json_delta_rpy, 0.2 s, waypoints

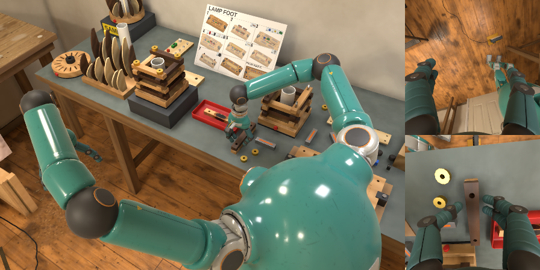R 464 -152 40, -1 -1 -100, 92 39 -1, 36, tips 0 -27 145, 12 26 146, -12 26 147. L 401 457 358, 0 -1 -100, 0 -100 1, 126, tips 0 75 145, 12 -74 147, -12 -74 147. Base. Camera -316 449 1112, 60 -34 -73, -53 -84 -5

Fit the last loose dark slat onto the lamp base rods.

{"right": {"position": {"x": 0.2, "y": 0.2, "z": -2.7}, "grip": 0.29, "thumb": {"thumb_x": 0.0, "thumb_y": 0.2, "thumb_z": 0.0}, "index": {"index_x": 0.0, "index_y": -0.2, "index_z": 0.0}, "middle": {"middle_x": 0.0, "middle_y": -0.3, "middle_z": -0.1}}, "left": {"position": {"x": 0.0, "y": -0.1, "z": 0.0}}, "base": {"forward": -0.1, "left": 0.1, "turn_left": 0.0}}
